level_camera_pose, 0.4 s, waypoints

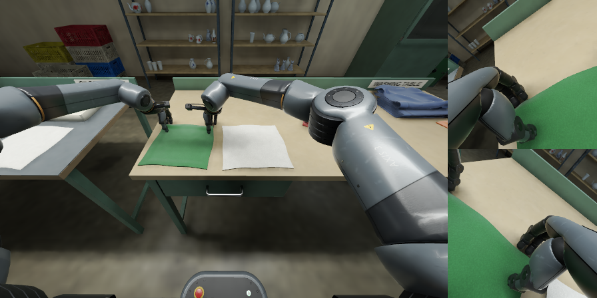R -72 421 571, -8 100 -2, -8 1 100, 45, tips 16 15 124, 26 76 125, 6 76 125, -15 77 121. L -267 420 580, 8 100 1, 8 0 -100, 44, tips 16 -16 123, 26 -76 125, 6 -75 124, -15 -76 121. Base. Head 0 45. Camera 1239, 0 71 71, 100 0 0
R482605393492600498492501600045t500500500i500500500m500500500r500500500 L433605395508600501508500400044t500500500i500500500m500500500r500500500 B500500500 E500500

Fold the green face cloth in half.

R482606392491600499492500600031t501507500i499490500m500492500r500492500 L433606394508600501508501400031t500494500i500508500m500508500r500508500 B501500499
